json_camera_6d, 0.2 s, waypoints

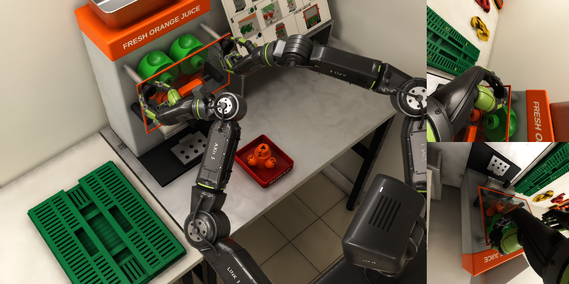R 44 -258 1318, -63 -62 47, -43 78 44, 26, tips 16 26 124, 24 65 125, 6 68 125, -10 43 56, -22 42 51. L -158 -127 1226, -63 -61 47, 66 -75 -8, 25, tips 16 -26 124, 24 -67 125, 6 -65 125, -10 -43 56, -22 -42 51. Base. Camera 1305, -2 -60 -80
{"right": {"position": [0.044, -0.258, 1.318], "rotation": [0.642, -0.076, 0.763, -0.434, 0.784, 0.443], "gripper": 0.026, "thumb": [0.016, 0.026, 0.124], "index": [0.024, 0.065, 0.125], "middle": [0.006, 0.068, 0.125], "ring": [-0.010, 0.043, 0.056], "little": [-0.022, 0.042, 0.051]}, "left": {"position": [-0.158, -0.127, 1.226], "rotation": [-0.406, -0.260, -0.876, 0.660, -0.746, -0.084], "gripper": 0.025, "thumb": [0.016, -0.026, 0.124], "index": [0.024, -0.067, 0.125], "middle": [0.006, -0.065, 0.125], "ring": [-0.010, -0.043, 0.056], "little": [-0.022, -0.042, 0.051]}, "base": [0.000, 0.000, 0.000]}

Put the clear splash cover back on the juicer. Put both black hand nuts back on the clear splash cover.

{"right": {"position": [0.042, -0.261, 1.319], "rotation": [0.589, 0.018, 0.808, -0.505, 0.789, 0.351], "gripper": 0.011, "thumb": [0.017, 0.043, 0.119], "index": [0.023, 0.057, 0.123], "middle": [0.006, 0.058, 0.122], "ring": [-0.010, 0.043, 0.056], "little": [-0.022, 0.042, 0.051]}, "left": {"position": [-0.160, -0.129, 1.226], "rotation": [-0.333, -0.340, -0.880, 0.700, -0.714, 0.011], "gripper": 0.010, "thumb": [0.017, -0.046, 0.118], "index": [0.023, -0.057, 0.122], "middle": [0.006, -0.056, 0.122], "ring": [-0.010, -0.043, 0.056], "little": [-0.021, -0.041, 0.051]}, "base": [0.000, 0.000, 0.000]}
